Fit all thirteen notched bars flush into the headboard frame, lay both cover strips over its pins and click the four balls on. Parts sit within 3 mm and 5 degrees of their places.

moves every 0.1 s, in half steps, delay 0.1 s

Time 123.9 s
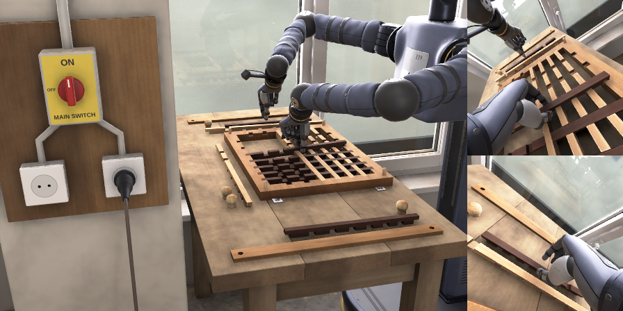C522 R530637687500600500481500598010t515529624i515565626m506543574r490540566l479539559e570565730 L553641614510599504522502402002t516466624i516442625m506455563r490457556l478458551e591578521

L503506499499500508500
L503504497499500506500
L503506499499500508500
L502510501498500510500e500490500
Re500504500
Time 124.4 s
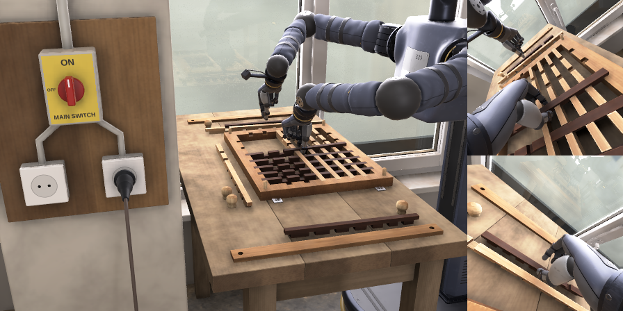C522 R530637688500600500481500598010t515529624i515565626m506543574r490540566l479539559e570565730 L553642614501600502521502402002t516466624i516442625m506455563r490457556l478458551e592577520

hold
hold
hold
hold
Lt501494498i501507498
Lt501500500i500501500
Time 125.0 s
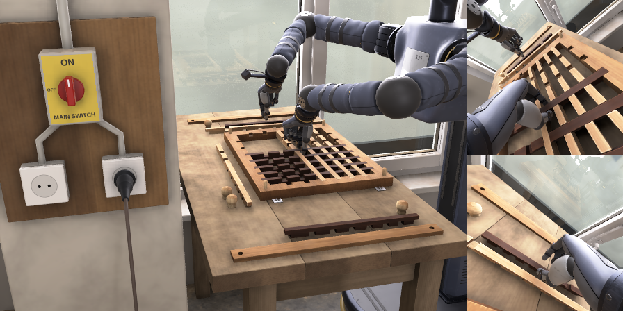C522 R530637687500600500481500598010t515529624i515565626m506543574r490540566l479539559e570565730 L553643614499600502521502402003t516467624i516442625m506455563r490457556l478458551e592577520

Lt500501500i500498500
Lt500502500i500497500
Lt500503500i500497500
hold
Li499497500m500500502r500501502l500501501
Li499497500m500503504r500502506l501503503
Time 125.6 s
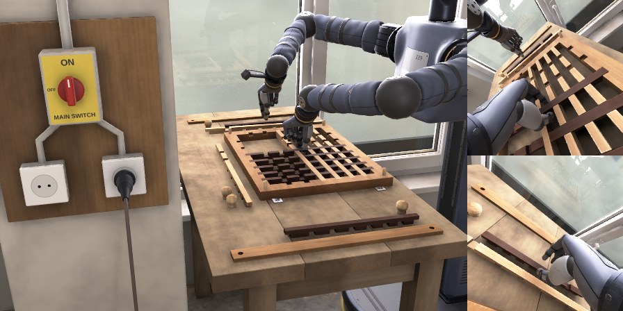C522 R530637687500600500481500598010t515529624i515565626m506543574r490540566l479539559e570565730 L553643614499600502521502402008t516470624i516438626m506455563r490457556l478458551e592577520

L500490500t499501500m500500505r500501504l501502506
L500472500m500502506r500501503l500501504
L494452495499494502500m500498505r500501505l500500502e502466495
L479434484498482499500m500500506l500500502e508452493
L460438473500466500500r500500504e512450488
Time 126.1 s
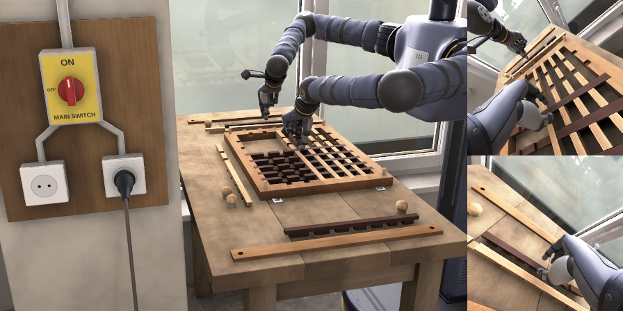C522 R530637687500600500481500598010t515529624i515565626m506543574r490540566l479539559e570565730 L552635613498600501524502403010t515471624i515435626m507456570r490460563l478460556e592573520

L446464465500452500500r500500502e511464490
L437484460500444500500m500500501l500500502e507472494
L434498457499444497500r500500501e502480501
L434500457499444497500
L433500459500442500500
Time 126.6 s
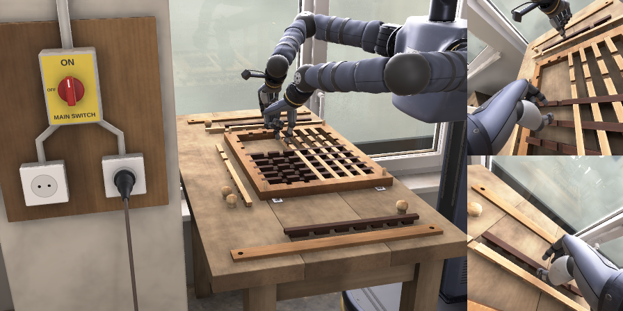C522 R530637687500600500481500598010t515529624i515565626m506543574r490540566l479539559e570565730 L536628602499600500566501425010t515471624i515435626m507457574r490460566l478460559e594563518

L435500460499442502500l501501501
L436500458500444500500
L434500457500444500500
L435500460500442500500e481494529
L435502460500442500500e478492534
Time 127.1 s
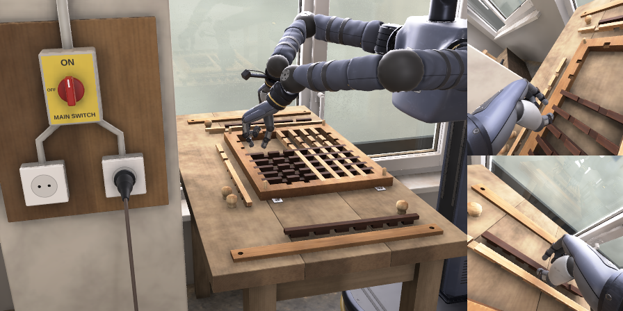C522 R530637687500600500481500598010t515529624i515565626m506543574r490540566l479539559e570565730 L517628590500600500596500471010t515471624i515435626m507457574r490460566l479461560e592562521

L437502460500444500500
L444514464500450500500
L454530471500460500500
L468540479498472499500
L484538491497486501500
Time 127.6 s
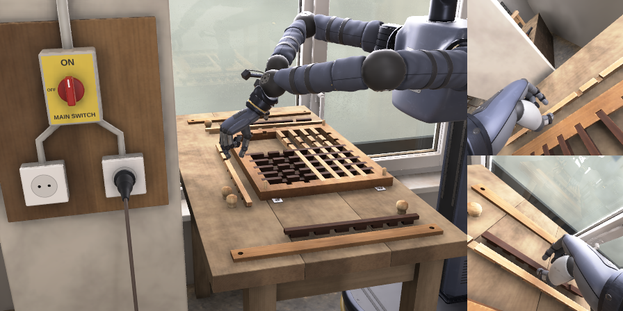C522 R530637687500600500481500598010t515529624i515565626m506543574r490540566l479539559e570565730 L502633580500600501599499517010t515471624i515435626m507457574r490460566l479461560e585564531

L496526498499496502500
hold
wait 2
L500500500
hold
hold
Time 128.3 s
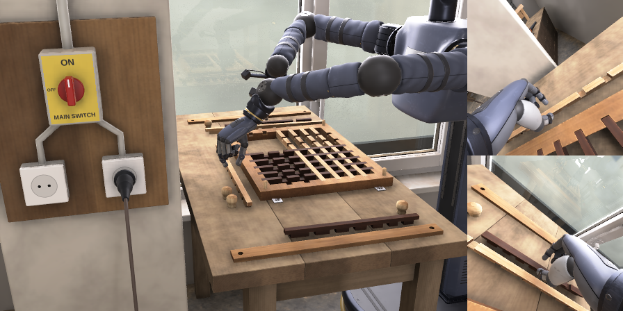C522 R530637688500600500481500598010t515529624i515565626m506543574r490540566l479539559e570565730 L501637580500600500598500521010t515471624i515435626m507457574r490460566l479461560e584568533

L502510501
L502518501
L500522500
L500524500
L502522501e498506504
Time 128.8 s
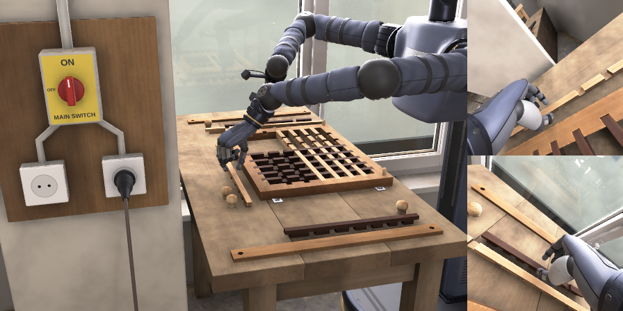C522 R530637688500600500481500598010t515529624i515565626m506543574r490540566l479539559e570565730 L501641580500600500598500521010t515471624i515435626m507457574r490460566l479461560e584570533

L500516500
L500506500
hold
L501500498
hold
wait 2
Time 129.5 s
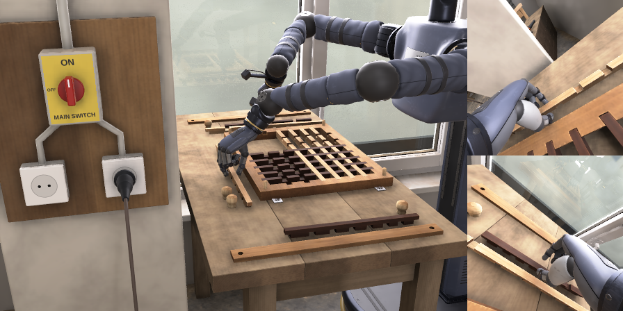C522 R530637688500600500481500598010t515529624i515565626m506543574r490540566l479539559e570565730 L501644580500600500598500521010t515471624i515435626m507457574r490460566l479461560e583571534

Lt500496501i500506500
hold
Lt500496500i501506500
Lt500494500i501506500
Lt500494500i500501500
Lt501495498i501506498l500500499
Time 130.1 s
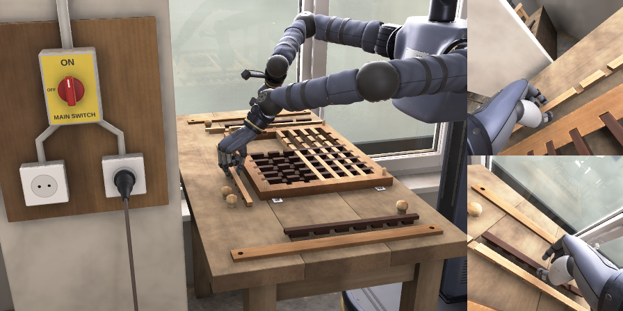C522 R530637688500600500481500598010t515529624i515565626m506543574r490540566l479539559e570565730 L501644580500600500598500521003t515467625i516441626m507456574r490460566l479461560e583571534

Lt501490496i502511495m500500497r500500497l500500498
Lt502486494i503517493l501500497
Li502515494m500500497r500500497
Lt501485495i502513495m500500497r500500497l501499497
L500488500m500500497r500500497
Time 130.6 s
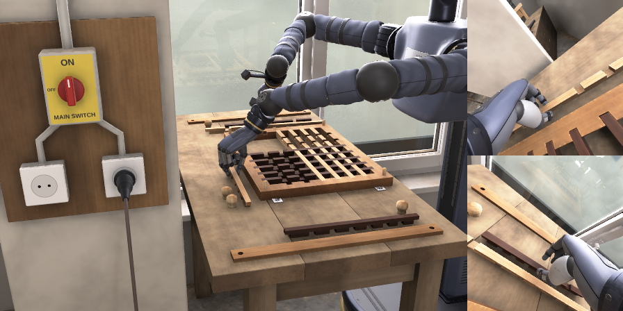C522 R530637687500600500481500598010t515529624i515565626m506543574r490540566l479539559e570565730 L501644580500600500598500521002t515466624i516443625m507456571r490460563l479461557e583571534

L500472500m500500497r500500497l500500498
L506448505m500500497r500500497l500500498
L518428513e509454491
L541428525498502499500m500500497r500499497l500499498
L567442541496504498500
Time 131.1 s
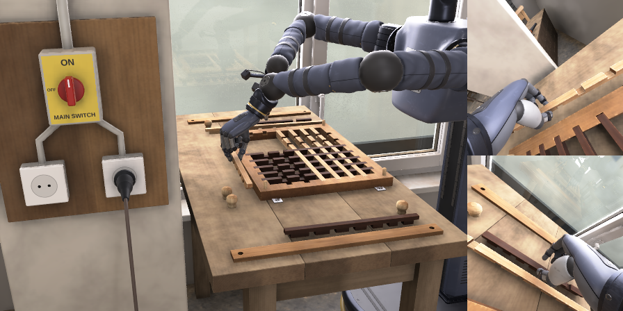C522 R530637687500600500481500598010t515529624i515565626m506543574r490540566l479539559e570565730 L504632582500600500598500520002t515466624i516442625m507456566r490460559l479460554e585565532

L584464551495504498500m500500497l500499498
L591482556495506498500e505468502
L592498559495506498500m500499498r499499499l500499499e499476513
L590506558495504498500e493486521
L578516551495504498500e489494524
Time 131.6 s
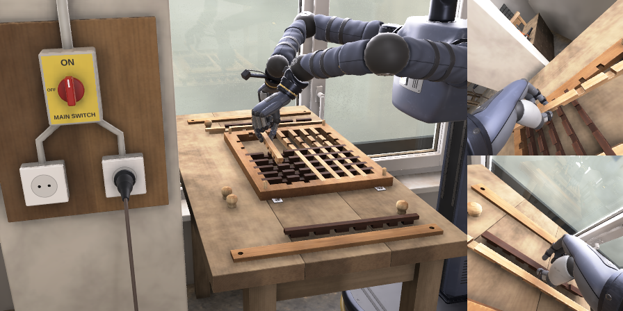C522 R530637687500600500481500598010t515529624i515565626m506543574r490540566l479539559e570565730 L527625596501600495599500516002t515466624i516442625m507455563r490459557l478459551e587556532

L560528538t502486495r500498499
L538534524498502499500
L519532511
L507522503
L502510501
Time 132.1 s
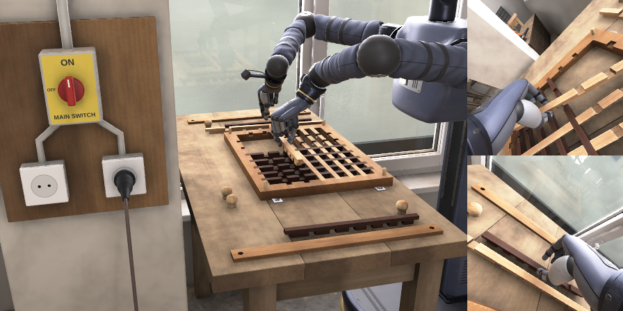C522 R530637687500600500481500598010t515529624i515565626m506543574r490540566l479539559e570565730 L539633604501600492599500514002t515466624i516442625m507455563r490457556l478458551e584557536

hold
hold
hold
hold
R501510498t501502500i501496499 L498508499495500498500
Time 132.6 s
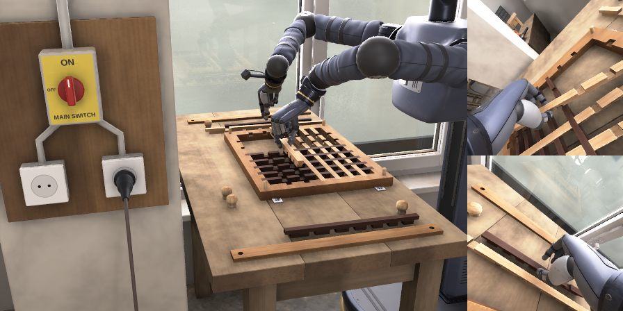C522 R530637687500600500481500598010t515529624i515565626m506543574r490540566l479539559e570565730 L539633604501600492599500514002t515466624i516442625m507455563r490457556l478458551e583558537

R501520498t501506499i502491498m500500499r500500498l500500499 L498514499488500497500
R500524500t500501500i500496499m500500501r500499500l501500500 L499514502486500498500
R501522503i499502501r500500501 L501512503487500499500
R502520501l500500501 L502508501490496498500
R501516498t500498501 L500502500494492499500
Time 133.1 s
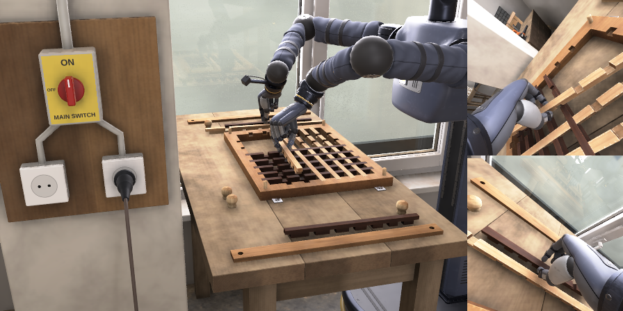C522 R530642688500600500482500598006t515531624i515562625m506543574r490540566l479539559e569568729 L539637603503598482599499514002t515466624i516442625m507455563r490457556l478458551e581559542

R500510500i500501500 L500500500497490501500t503486496
R500504500 L500500500500490500500
Rt500499500 L500500500500490500500
L500500500500490500500e497496512
L500500500500488500500
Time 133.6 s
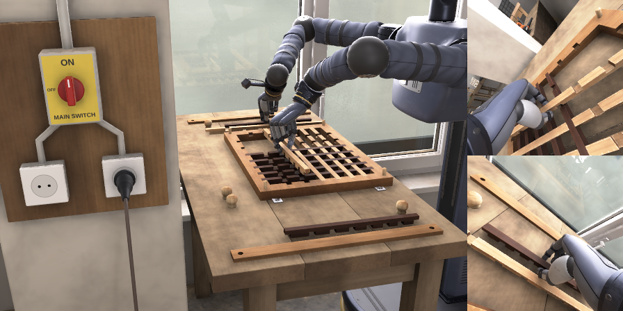C522 R530644687500600500481500598008t515530625i515563626m506543575r490540566l478539560e569569729 L539637603505598481597499524002t515466624i516442625m507455563r490457556l478458551e580560545

L498500499500488500500
L501500498500490500500
L501500498500492500500
L500500500500494500500
hold
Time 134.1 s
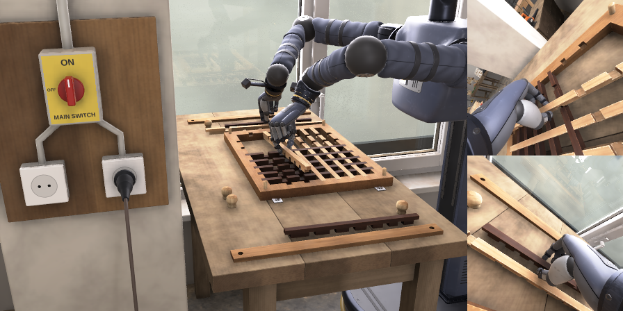C522 R530644687500600500481500598009t515530624i515563626m506543575r490540566l478539560e569569729 L539637603507598482595499533002t515466624i516443625m507455563r490457556l478458551e579560547

hold
hold
hold
Rt500505500i501494500 L500506500504508502500
L500512500508516501500t505485495
Rt500505500 L501514498508514501500
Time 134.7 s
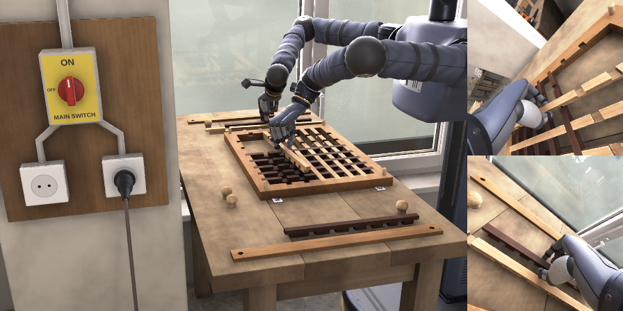C522 R530644687500600500481500598008t515530624i516563626m506543575r490540566l478539560e569569729 L539638604506598483595499531002t515466624i516443625m507455563r490457556l478458551e579560547

Rt500501499 L503514499507508503500
Rt500506498i500493498m500500499r500500499l501500499 L503512499510506502500
Rt501511496i502488495m500500497r500500497l501500497 L501510498510506502500
Rt501515495i502485494 L501506498508504501500
Rm500500497r500500497 L503504499508502501500
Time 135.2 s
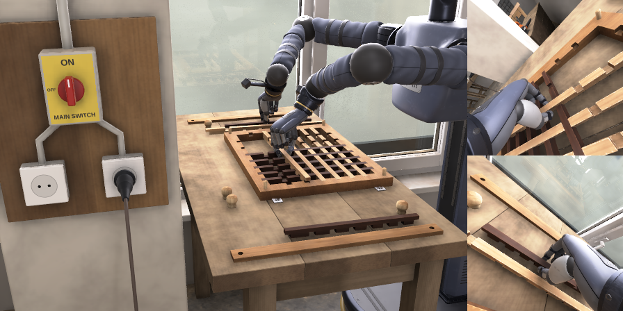C522 R530644687500600500481500598002t515533624i516558626m506543574r490540565l479539559e569569729 L539641603503600491598499522002t516466624i516443625m507455563r490457556l478458551e581563540

Rm500500497r500500497l501500497 L500504500508500501500
Rm500500497 L498504499506500501500
Rm500500497r500500497 L498506499508500501500
Rt502514496m500500497r500500497l500500498 L501506498510500502500
Le504500491
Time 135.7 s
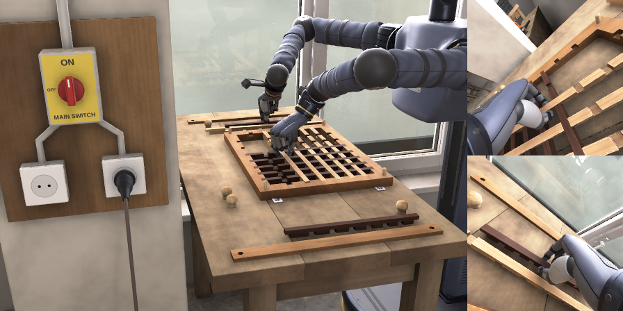C522 R530644687500600500481500598002t515534624i516558625m506544569r490540561l480539555e569569729 L539643603502600498598499521002t516466624i516442625m507455563r490457556l478458551e583565536

Rm500500497r500501497l500501498 L502502501t502486496
hold
Rm500500497l500501499
hold
Rm500501498r499501499l500501499
hold
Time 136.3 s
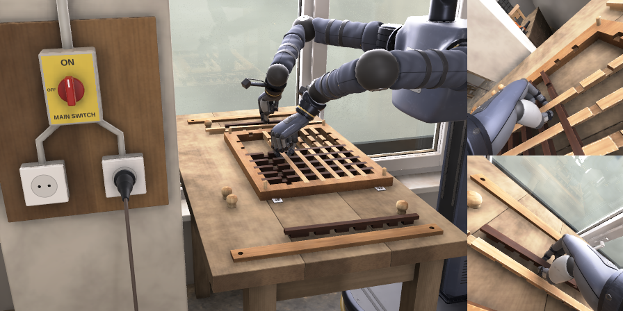C522 R530644687500600500481500598002t515534624i516558625m506544564r491541557l479540552e569569729 L539643603501600500598499521002t516466624i516442625m507455563r490457556l478458551e583565535

hold
R500478500r500501499l500501499 Lt501493498i501507498
R501456498500498500500 Lt501500500i500501500
R504432491500488500500 Lt500501500i500498500
R506418483500476500500 L500500500t500503500i500497500
R510434474499460502500e515466511 L500484500t500504500i500497500
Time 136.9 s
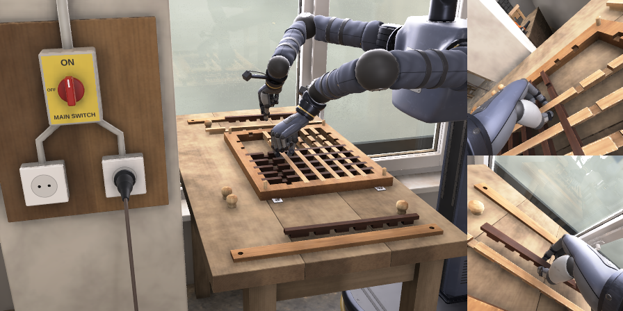C522 R530635687500600500478500597002t515534624i516558625m506545563r490542556l478542551e570565730 L539643603501600500598499521004t516467624i516441626m507455563r490457556l478458551e583565535

R513460466499448502500e515472511 L502462496500502500500i499497500
R513480462499444502500 L508442477500510500500m500500502r500501502l500501501
R513492462499444502500 L514432454499520502500t500501500i500498500m500503504r500503503l500501504e542456436
R513498462497444501500 L524448423500534500500i500498500m500500505r500501505l500501503e570462404
R513500462497444501500 L532472400500546500500t499500500m500502506r500501503l501501505e597478382
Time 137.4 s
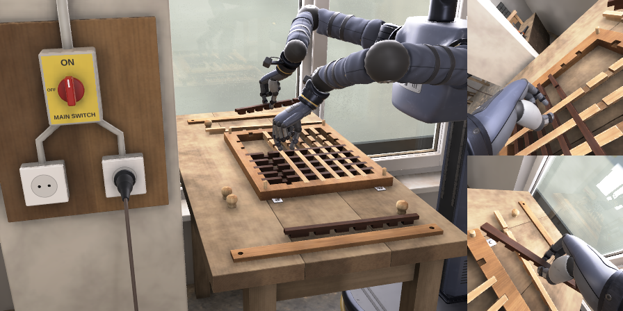C522 R533625678498600499436500577002t515534624i516558625m506545563r490542556l478542551e574559734 L541632598500600500599500513010t516471624i515437625m507456564r490458558l478459552e588558527

R513500462497444501500 L537488389500550500500m499498505r500500502l500500503e616496379
R513498462497444503500 L537496389501552498500m499500506r500499504l500500503e622508395
R513500466497448503500 L534500395501550498500r500500504l500500502e618510417
R512500468497450501500 L532500400500546500500e612510436
R510500469497452501500 L529500406499544502500e600514453
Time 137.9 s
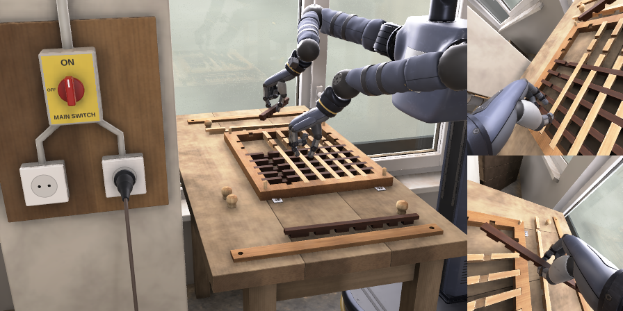C522 R537625667498600496406500533002t515534624i516558625m506545563r490542556l478542551e579560739 L550628569501600500594499467010t515471624i515435625m506456573r490459563l478460558e619557499

R509500471498456499500 L528500409500542500500m500500501r500501501l501500501e586524464
R509498471498456499500 L528500414500542500500r500501501e577544471
R510498469497454501500 L530502408498544499500l501501501e570554477
R510500469496452500500 L533502403498546499500r500500501
R510500467496450498500 L533500398500550500500
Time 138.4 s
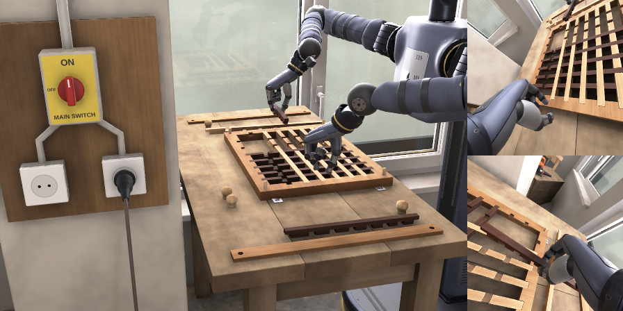C522 R540625658500600494401500488002t515534624i516558625m506545563r490542556l478542551e582561742 L558628544500600500574500433010t515471624i515435625m506457574r490460566l479460559e643566489

R511500466498446499500 L534500395500552500500
R510500463498444499500 L536504391500552500500
R511500461496444498500 L535508393500552500500
R513500462496442498500 L527520411498544499500
R512500464498442499500 L520532432498534499500
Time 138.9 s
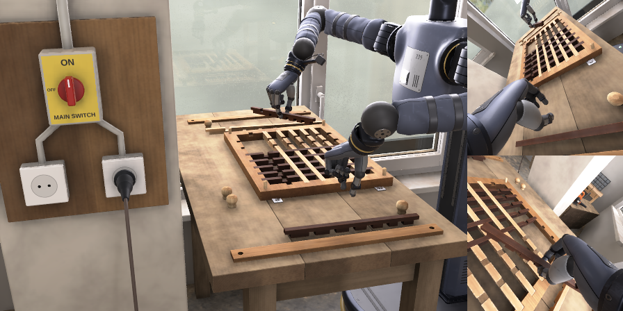C522 R543625648505600493420500441002t515534624i516558625m506545563r490542556l478542551e583562743 L568629514500600501535501406010t515471624i515435625m506457574r490460566l479461560e651571487

R510500463499444497500e476488476 L514538460498520499500e481500503
R510500463499444497500e472488470 L505536485498508499500
R511500461498444499500 L500522496
R513500462499442497500
R512500464499444497500
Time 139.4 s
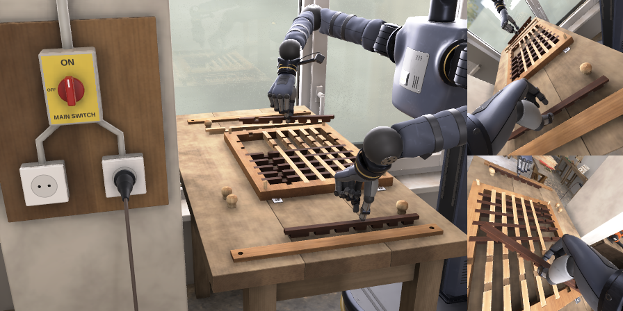C522 R546625638510599496462500408002t515534624i516558625m506545563r490542556l478542551e576560736 L571637504500600500519500402010t515471624i515435625m506457574r490460566l479461560e648572488

R512502464499446497500
R512512468499452497500
R510522474499460497500
R506528483498474499500
R503530493500488500500e491510487
